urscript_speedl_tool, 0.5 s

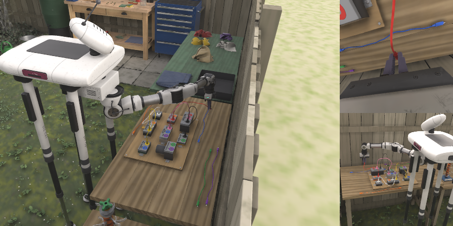R 324 1058 1620, 13 99 -4, 29 0 96, 10. Base. Camera 1984, 2 57 82, 100 -4 0

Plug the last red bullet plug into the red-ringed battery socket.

speedl(in_tool([0.093, -0.085, -0.044, -0.03, 0.99, 0.22]), a=5)
rq_move(255)
set_base([0.000, 0.000, 0.000])
